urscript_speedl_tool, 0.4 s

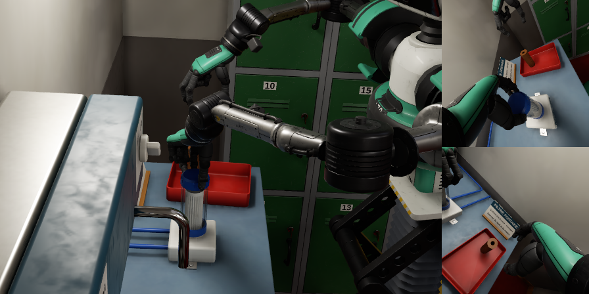R 2 664 1506, 1 100 0, -98 1 -21, 63, tips 15 8 125, 24 85 126, 6 85 125, -10 40 66, -22 40 59. L -14 706 1218, 1 100 -1, 38 -1 -93, 49, tips 16 -13 124, 24 -77 125, 4 -77 125, -10 -43 56, -22 -42 51. Base. Camera 885, 3 46 89, 100 -5 0

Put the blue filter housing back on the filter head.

speedl(in_tool([0.000, 0.000, 0.000, 0.00, 0.00, 0.00]), a=5) # right
rq_move(88) # right
set_thumb([0.000, 0.000, 0.000]) # right
set_index([0.000, 0.000, 0.000]) # right
set_middle([0.000, 0.000, 0.000]) # right
set_ring([0.000, 0.000, 0.000]) # right
set_little([0.000, 0.000, 0.000]) # right
speedl(in_tool([0.003, 0.001, 0.001, -0.03, -0.02, 1.96]), a=5) # left
rq_move(165) # left
set_thumb([0.000, 0.000, 0.000]) # left
set_index([0.000, 0.000, 0.000]) # left
set_middle([0.000, 0.000, 0.000]) # left
set_ring([0.000, 0.000, 0.000]) # left
set_little([0.000, 0.000, 0.000]) # left
set_base([0.000, 0.000, 0.000])
